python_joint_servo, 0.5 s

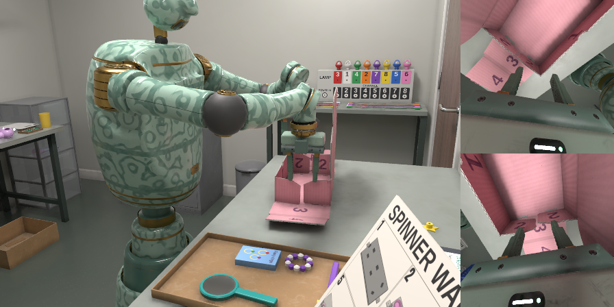R joints 89 19 -89 89 116 -107 13, 494 -51 86, 0 1 -100, 100 2 0, 54. L joints 64 44 -52 118 127 -136 57, 431 194 125, 2 -9 -100, -85 -53 3, 56. Torso joints 320. Base. Camera 634 -1063 451, -31 91 -28, 95 31 -4
right.servo_j([1.560, 0.324, -1.549, 1.550, 2.027, -1.862, 0.226])
right.gripper.move(0.054)
left.servo_j([1.123, 0.762, -0.906, 2.053, 2.217, -2.378, 0.989])
left.gripper.move(0.056)
torso.move(0.320)
base.move(0.000, 0.000, 0.000)

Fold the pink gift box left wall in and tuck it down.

right.servo_j([1.545, 0.317, -1.552, 1.528, 2.018, -1.857, 0.208])
right.gripper.move(0.055)
left.servo_j([1.073, 0.964, -0.856, 1.935, 2.161, -2.265, 1.156])
